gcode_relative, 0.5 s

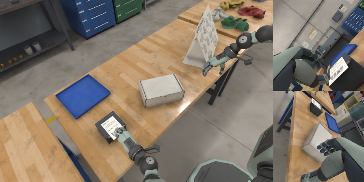R 438 -210 202, 0 0 -100, 71 70 0, 70, tips 12 -2 104, 17 81 105, 3 80 105, -11 81 102. L 594 323 124, 71 -8 -70, -70 8 -71, 27, tips 13 -19 104, 20 -59 105, 5 -60 105, -9 -34 56. Base. Camera 288 486 814, 47 -44 -76, -74 -67 -7

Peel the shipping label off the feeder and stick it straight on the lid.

T1 G91 G1 X0.3 Y0.1 Z-0.1 A0.0 B0.0 C0.0 S70.0
T2 G91 G1 X22.6 Y-5.1 Z-38.1 A0.0 B0.0 C0.0 S27.7
